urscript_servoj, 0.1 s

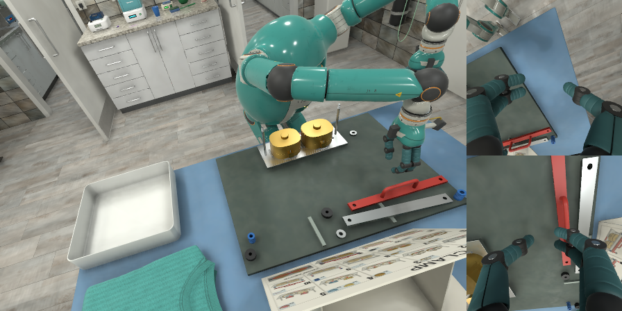R joints 127 55 -95 69 110 -89 70, 612 -194 108, -1 -2 -100, 86 -51 0, 32, tips 0 -25 146, 12 24 147, -12 24 146. L joints 145 59 -109 99 -59 75 99, 498 116 127, 0 -1 -100, 77 64 0, 57, tips 0 38 137, 12 -36 137, -12 -36 137. Torso joints 399. Base. Camera 787 -764 686, -64 33 -70, 59 78 -18
servoj([2.2186, 0.9672, -1.6544, 1.2108, 1.9277, -1.5468, 1.2134]) # right
rq_move(191) # right
set_thumb([0.000, -0.025, 0.146]) # right
set_index([0.012, 0.024, 0.147]) # right
set_middle([-0.012, 0.024, 0.146]) # right
servoj([2.5252, 1.0299, -1.8949, 1.7328, -1.0322, 1.3174, 1.7320]) # left
rq_move(141) # left
set_thumb([0.000, 0.038, 0.137]) # left
set_index([0.012, -0.036, 0.137]) # left
set_middle([-0.012, -0.036, 0.137]) # left
set_torso([0.399])
set_base([0.000, 0.000, 0.0000])

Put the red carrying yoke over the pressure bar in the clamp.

servoj([2.1744, 0.8728, -1.6540, 0.9757, 1.9027, -1.5638, 0.9410]) # right
rq_move(190) # right
set_index([0.012, 0.024, 0.146]) # right
servoj([2.5242, 1.0296, -1.8949, 1.7322, -1.0316, 1.3170, 1.7313]) # left
rq_move(150) # left
set_thumb([0.000, 0.036, 0.133]) # left
set_index([0.012, -0.033, 0.132]) # left
set_middle([-0.012, -0.033, 0.132]) # left
set_base([0.000, 0.000, -0.0002])
